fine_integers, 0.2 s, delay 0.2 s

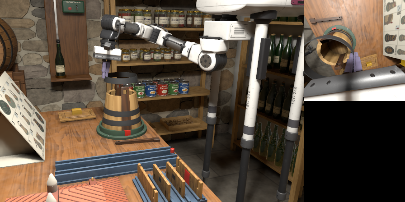R 729 -70 262, 14 0 -99, 99 1 14, 1. Base. Camera 935 1109 502, -33 -90 -29, -94 33 2
72919,-7014,26216,21420,21536,1540,121,0,0,0

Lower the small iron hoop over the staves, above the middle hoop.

72912,-6887,22412,21644,21565,1300,0,12,7,0
